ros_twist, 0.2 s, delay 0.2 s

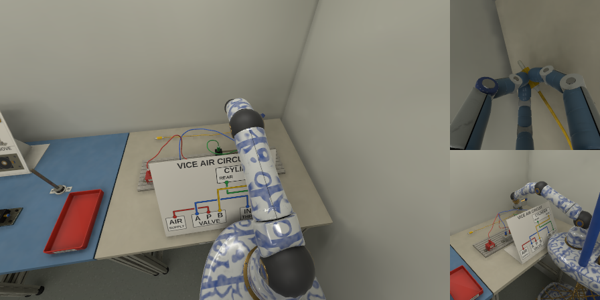R 760 -128 60, 39 -56 -73, -41 61 -68, 3, tips 0 -3 144, 12 7 145, -11 6 145. Base. Head -8 50. Camera 16 140 735, 64 -9 -77, -14 -99 0

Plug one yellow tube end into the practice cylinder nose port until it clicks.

twist: {linear: {x: -0.002, y: 0.001, z: 0.004}, angular: {x: 0.02, y: -0.01, z: 0.01}}
gripper: {position: 0.000}
thumb: {thumb_x: 0.000, thumb_y: 0.006, thumb_z: -0.005}
index: {index_x: -0.005, index_y: -0.003, index_z: -0.003}
middle: {middle_x: 0.006, middle_y: -0.003, middle_z: -0.002}
cmd_vel: {linear: {x: 0.000, y: 0.000}, angular: {z: 0.00}}
head: {pan: 0.00, tilt: 0.00}
